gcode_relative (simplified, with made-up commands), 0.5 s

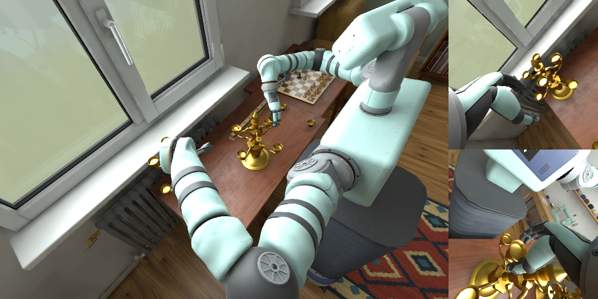R 347 -39 269, 1 3 -100, -71 71 1, 52, tips 13 7 105, 20 72 105, 6 72 105. L 414 403 373, 0 0 -100, -100 1 0, 53, tips 13 -6 104, 20 -72 105, 6 -72 105. Base. Camera 37 536 909, 46 -41 -79, -76 -64 -11

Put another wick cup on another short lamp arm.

T1 G91 G1 X0.8 Y-0.3 Z16.9 A0.0 B0.0 C0.0 S52.9
T2 G91 G1 X0.0 Y0.0 Z0.0 A0.0 B0.0 C0.0 S52.6
